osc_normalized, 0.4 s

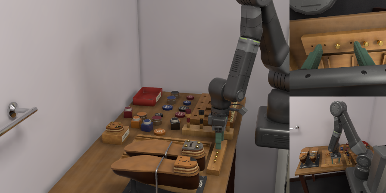R 301 215 51, -1 0 -100, 0 100 0, 64. Base. Camera 128 1652 783, 30 -89 -35, -95 -30 -4

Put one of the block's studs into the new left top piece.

[0.001, -0.001, -0.034, 0.000, 0.000, 0.000, -0.17, 0.000, 0.000, 0.000]
